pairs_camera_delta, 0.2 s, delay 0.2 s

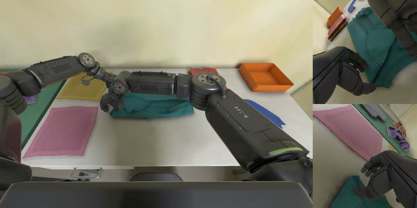R -222 30 579, 0 58 81, -100 0 0, 33, tips 13 16 104, 18 62 105, 3 62 105, -10 62 102, -24 64 92. L -221 -72 653, 0 58 81, -100 3 -3, 33, tips 13 -17 104, 18 -62 105, 3 -62 105, -10 -63 102, -23 -65 92. Base. Head 0 54. Camera 1311, 0 -58 -81

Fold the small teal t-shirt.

R: position x=+7 y=+11 z=+16 grip=+1 thumb thumb_x=+0 thumb_y=+0 thumb_z=+0 index index_x=+0 index_y=+0 index_z=+0 middle middle_x=+0 middle_y=+0 middle_z=+0 ring ring_x=+0 ring_y=+0 ring_z=+0 little little_x=+0 little_y=+0 little_z=+0 | L: position x=+4 y=+11 z=+16 thumb thumb_x=+0 thumb_y=+0 thumb_z=+0 index index_x=+0 index_y=+0 index_z=+0 middle middle_x=+0 middle_y=+0 middle_z=+0 ring ring_x=+0 ring_y=+0 ring_z=+0 little little_x=+0 little_y=+0 little_z=+0 | base forward=+0 left=+0 turn_left=+0.0
